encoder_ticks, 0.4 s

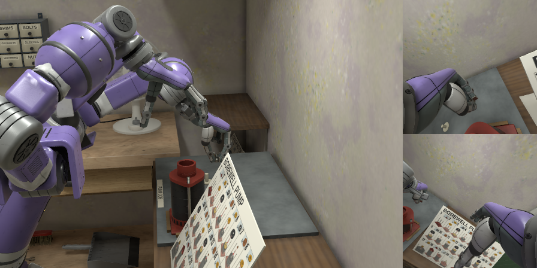R joints 35 121 50 115 117 -88 46, 378 -243 393, 0 0 -100, 100 0 0, 96, tips 15 -12 123, 21 106 124, 4 106 125, -13 107 122. L joints 147 22 -90 111 77 -99 102, 501 6 206, 0 -1 -100, -96 -27 0, 6, tips 16 -35 124, 24 -54 125, 7 -58 126, -10 -42 56. Torso joints 306. Base. Camera 344 -1233 707, 9 94 -33, 99 -10 -3
2448,3429,2622,3352,3375,1044,2573,96,15,-12,123,21,106,124,4,106,125,-13,107,122,3722,2295,1022,3307,2920,927,3207,6,16,-35,124,24,-54,125,7,-58,126,-10,-42,56,306,0,0,2048

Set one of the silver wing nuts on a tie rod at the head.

2448,3430,2623,3351,3376,1044,2573,96,15,-12,123,21,106,124,4,106,125,-13,107,122,3799,2172,1024,3342,3055,857,3446,0,17,-56,116,22,-46,121,6,-45,120,-10,-42,56,305,0,0,2048
